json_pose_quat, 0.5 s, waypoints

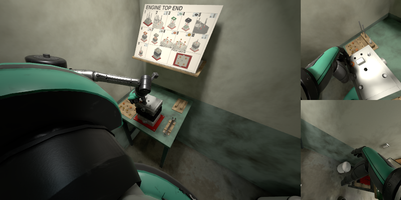R 378 -440 493, 0 0 -100, 100 0 0, 96, tips 15 -12 123, 21 106 124, 4 106 125, -13 107 122, -28 104 102. L 334 396 182, 16 -9 -98, 13 -98 11, 14, tips 17 -27 106, 17 -68 107, 6 -43 71, -10 -41 62, -22 -40 55. Base. Head 43 45. Camera 63 55 641, 51 48 -71, 68 -73 -1
{"right": {"position": [0.378, -0.440, 0.493], "rotation": [0.000, -0.707, -0.707, 0.000], "gripper": 0.096, "thumb": [0.015, -0.012, 0.123], "index": [0.021, 0.106, 0.124], "middle": [0.004, 0.106, 0.125], "ring": [-0.013, 0.107, 0.122], "little": [-0.028, 0.104, 0.102]}, "left": {"position": [0.334, 0.396, 0.182], "rotation": [0.052, 0.993, 0.071, 0.076], "gripper": 0.014, "thumb": [0.017, -0.027, 0.106], "index": [0.017, -0.068, 0.107], "middle": [0.006, -0.043, 0.071], "ring": [-0.010, -0.041, 0.062], "little": [-0.022, -0.040, 0.055]}, "base": [0.000, 0.000, 0.000], "head": [0.751, 0.784]}

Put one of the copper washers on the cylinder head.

{"left": {"position": [0.334, 0.396, 0.196], "rotation": [0.053, 0.993, 0.072, 0.076], "gripper": 0.015, "thumb": [0.017, -0.026, 0.106], "index": [0.017, -0.068, 0.108], "middle": [0.006, -0.043, 0.075], "ring": [-0.010, -0.041, 0.066], "little": [-0.022, -0.040, 0.059]}}
